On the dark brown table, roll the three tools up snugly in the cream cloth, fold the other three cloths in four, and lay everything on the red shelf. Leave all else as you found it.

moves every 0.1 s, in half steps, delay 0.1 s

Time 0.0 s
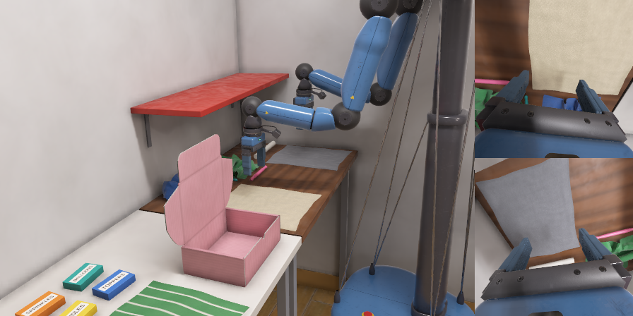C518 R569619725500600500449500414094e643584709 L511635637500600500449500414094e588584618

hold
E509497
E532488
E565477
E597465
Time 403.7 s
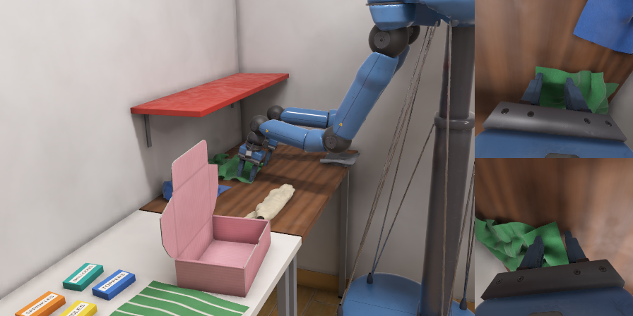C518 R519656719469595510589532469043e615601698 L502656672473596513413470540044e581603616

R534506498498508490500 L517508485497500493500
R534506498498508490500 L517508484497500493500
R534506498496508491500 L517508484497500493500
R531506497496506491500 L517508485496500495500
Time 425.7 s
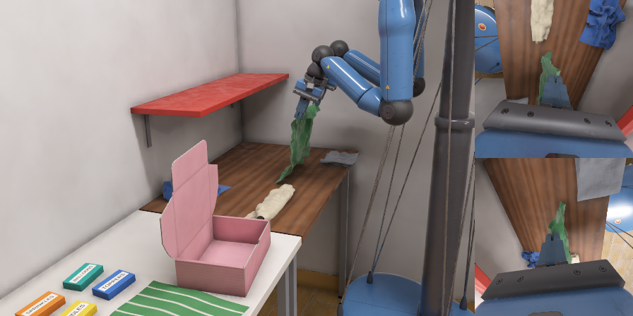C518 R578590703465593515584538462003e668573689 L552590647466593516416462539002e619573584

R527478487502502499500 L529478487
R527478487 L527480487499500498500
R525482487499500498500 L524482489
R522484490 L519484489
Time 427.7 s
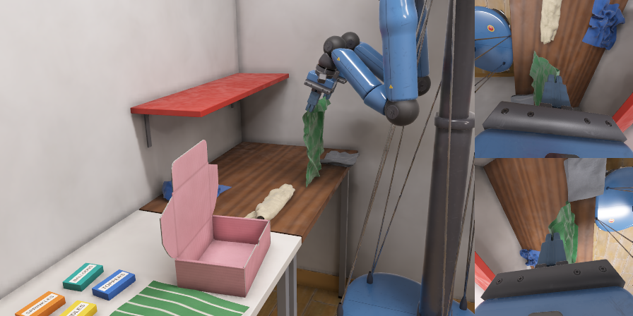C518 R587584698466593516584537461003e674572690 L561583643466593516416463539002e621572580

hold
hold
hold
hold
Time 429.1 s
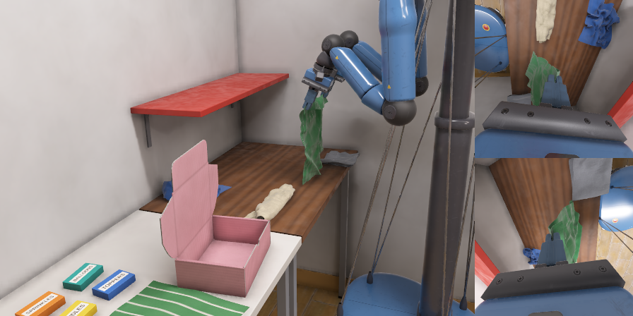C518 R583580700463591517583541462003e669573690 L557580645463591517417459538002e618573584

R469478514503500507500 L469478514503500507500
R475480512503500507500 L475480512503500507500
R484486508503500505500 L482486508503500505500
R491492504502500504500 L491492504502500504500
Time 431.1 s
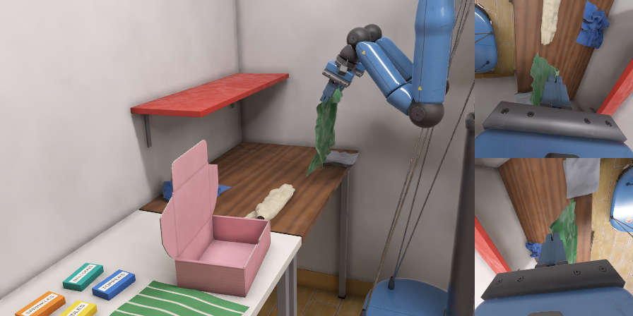C518 R599574689456588521580548463003e683573677 L573574634456588520420452537002e635573576

hold
hold
hold
hold
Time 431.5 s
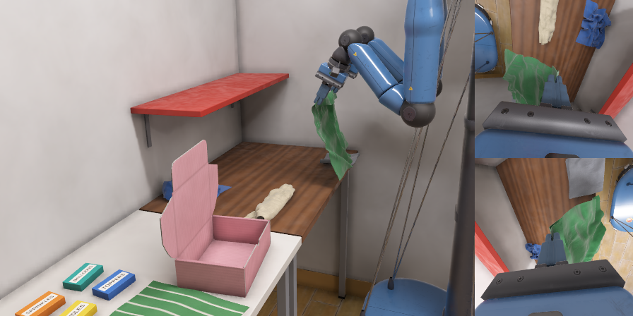C518 R593576693458589519581546463003e682573678 L567576638458589519419454537002e634573577

hold
hold
hold
hold
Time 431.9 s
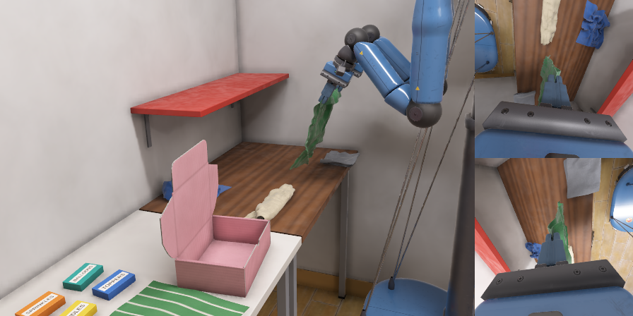C518 R597575690457588520580547463003e683573677 L571575635457588520420453537002e635573576

B500500500
hold
hold
hold
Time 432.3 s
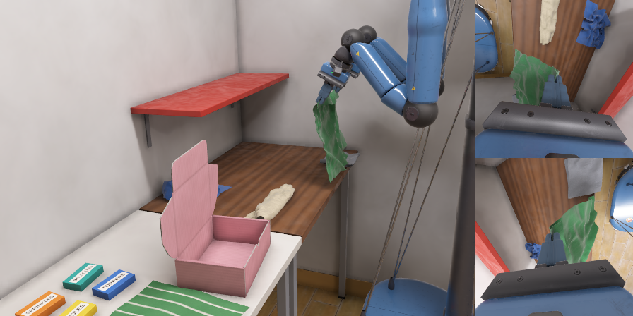C518 R595575692458588520580547463003e683573677 L569575637458589520420454537002e635573576

hold
hold
hold
hold
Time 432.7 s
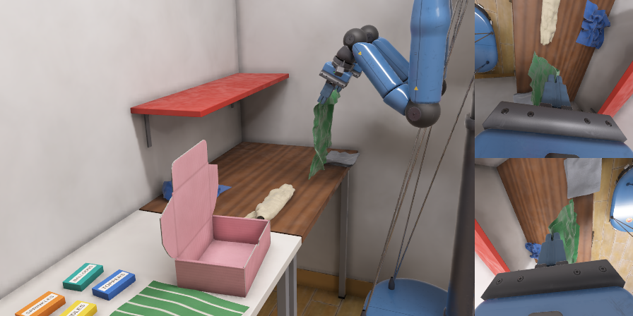C518 R596575691457588520580547463003e683573677 L570575636458588520420453537002e635573576

hold
hold
hold
hold
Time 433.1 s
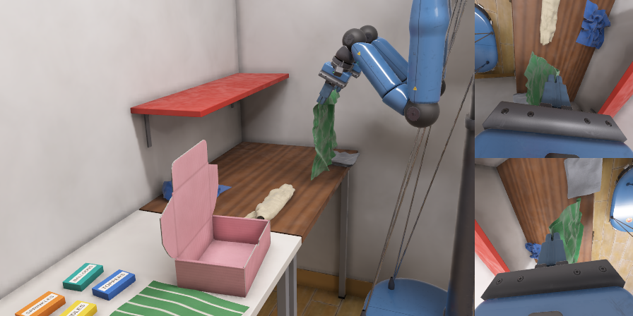C518 R595575691457588520580547463003e683573677 L570575636458588520420453537002e635573576

hold
hold
hold
hold
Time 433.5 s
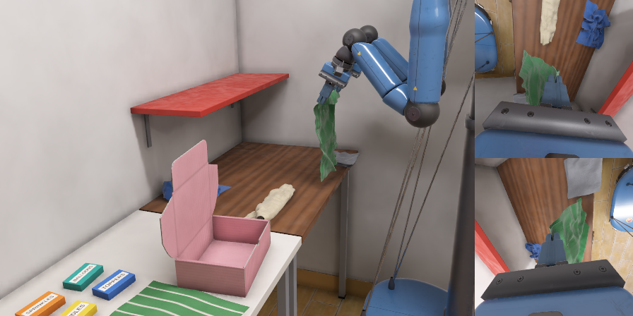C518 R595575691458588520580547463003e683573677 L570575636458588520420453537002e635573576

hold
hold
hold
hold
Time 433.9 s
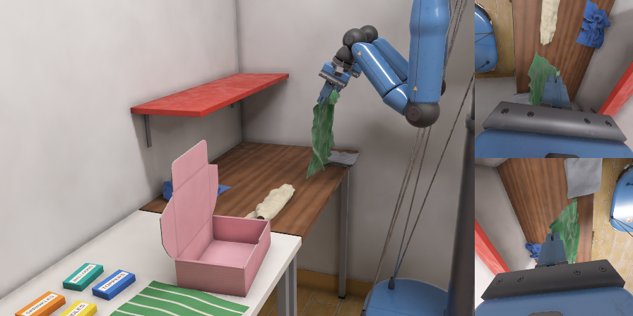C518 R595575691457588520580547463003e683573677 L570575636458588520420453537002e635573576

hold
hold
hold
hold
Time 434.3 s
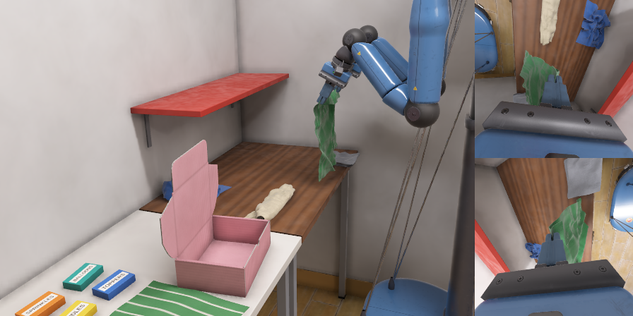C518 R595575691458588520580547463003e683573677 L570575636458588520420453537002e635573576

hold
hold
hold
hold
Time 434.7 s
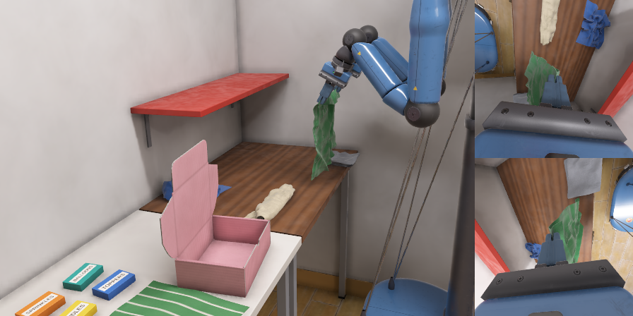C518 R595575691457588520580547463003e683573677 L570575636458588520420453537002e635573576

hold
hold
hold
hold
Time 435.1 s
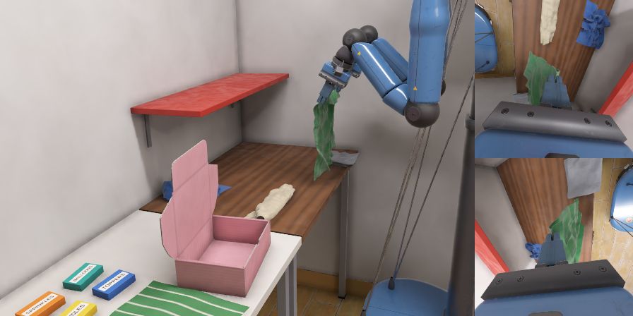C518 R595575691457588520580547463003e683573677 L570575636458588520420453537002e635573576

hold
hold
hold
hold
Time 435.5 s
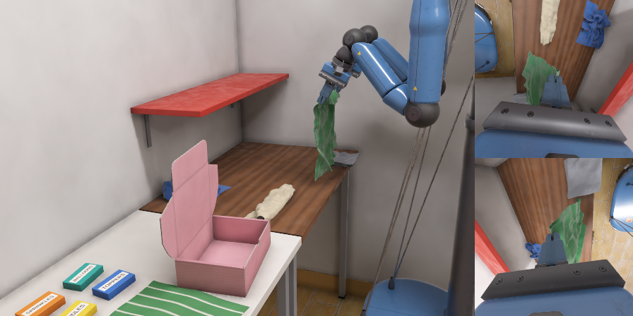C518 R595575691457588520580547463003e683573677 L570575636458588520420453537002e635573576

hold
hold
hold
hold
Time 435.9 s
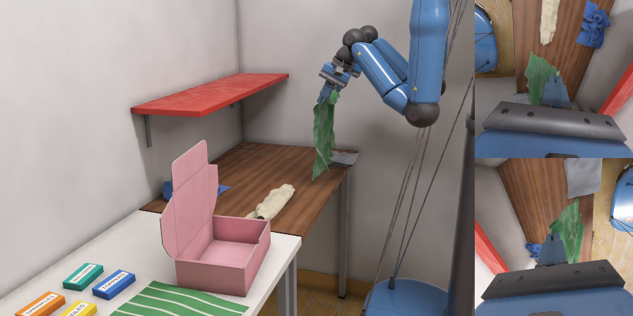C518 R595575691457588520580547463003e683573677 L570575636458588520420453537002e635573576

hold
hold
hold
hold
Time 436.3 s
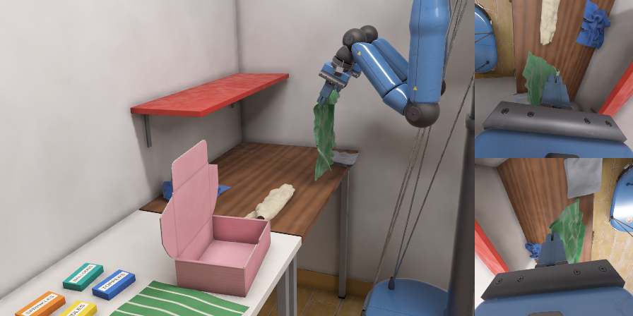C518 R595575691457588520580547463003e683573677 L570575636458588520420453537002e635573576

hold
hold
hold
hold
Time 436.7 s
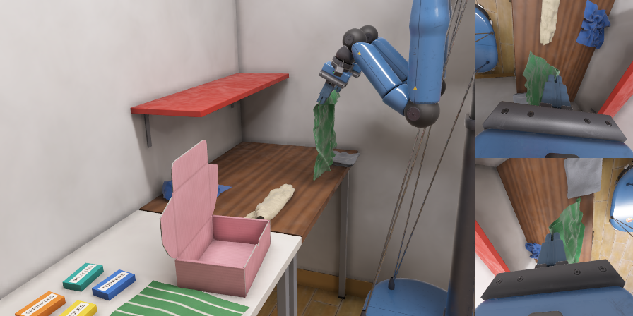C518 R595575691457588520580547463003e683573677 L570575636458588520420453537002e635573576

hold
hold
hold
hold
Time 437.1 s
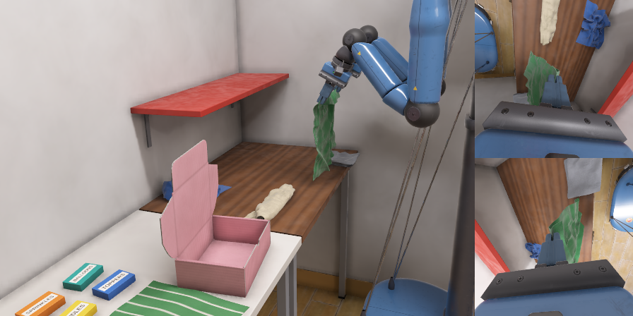C518 R595575691457588520580547463003e683573677 L570575636458588520420453537002e635573576

hold
hold
hold
hold
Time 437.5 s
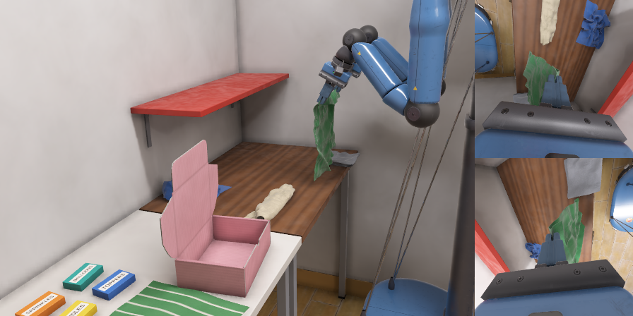C518 R595575691457588520580547463003e683573677 L570575636458588520420453537002e635573576

hold
hold
hold
hold
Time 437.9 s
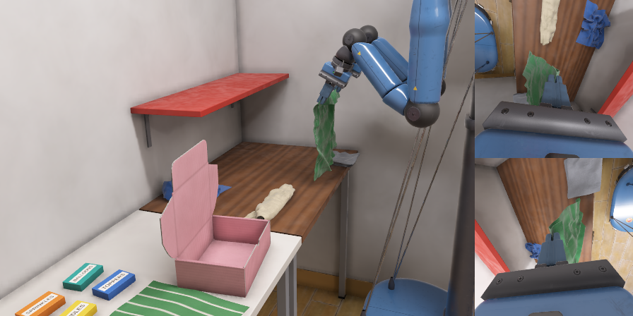C518 R595575691457588520580547463003e683573677 L570575636458588520420453537002e635573576

hold
hold
hold
hold
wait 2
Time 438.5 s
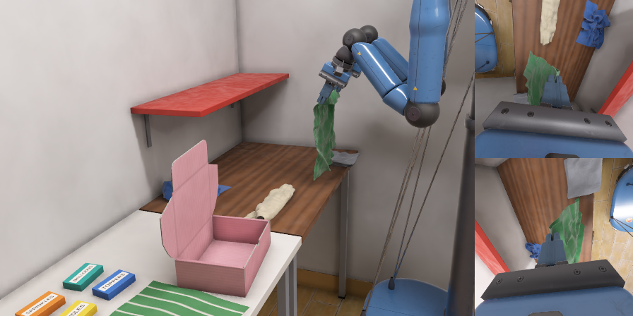C518 R595575691457588520580547463003e683573677 L570575636458588520420453537002e635573576

hold
hold
hold
hold
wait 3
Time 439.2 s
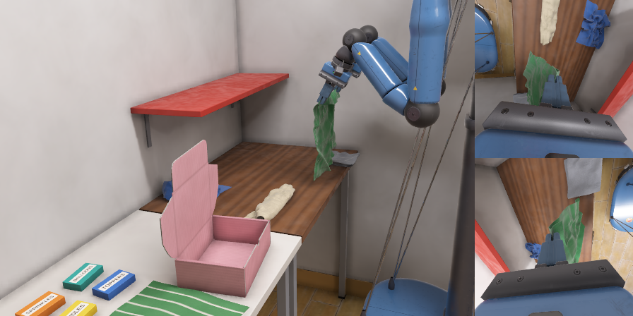C518 R595575691457588520580547463003e683573677 L570575636458588520420453537002e635573576

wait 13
R502504499 L502504499
R502508499 L504508498
R504514498499500498500 L503514497499500498500
R504520498498500496500 L503520497498500496500
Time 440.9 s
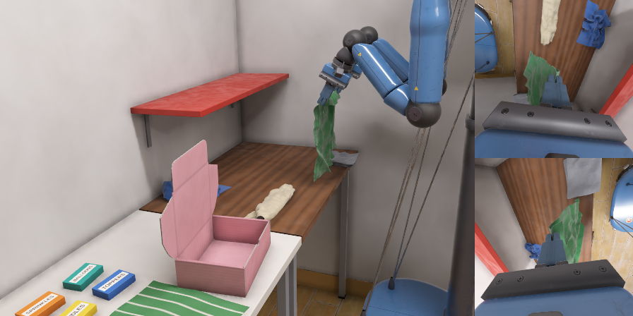C518 R596577691458589520581546463003e684573677 L570577636458589519419454537002e636573575

R502524499498500496500 L501522497498500496500
R500522500498500496500 L499522498498500496500
R493516503498500496500 L493518503498500496500
R484512508498500496500 L484512508498500496500
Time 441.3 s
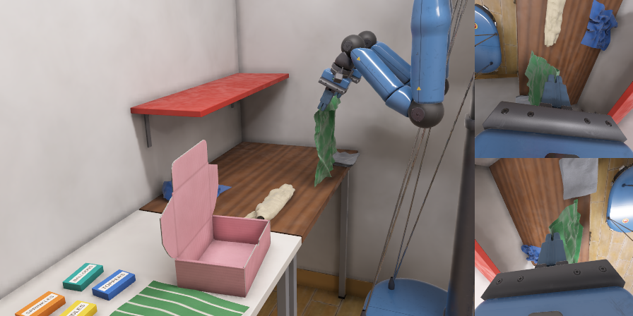C518 R596581691460590518582544462003e686573677 L570582635461590518418457538002e637573574

R475510512498500496500 L475510512
R471510513 L471510513499500498500
R473512513499500498500 L473510513498500496500
R475512512498500496500 L475512512
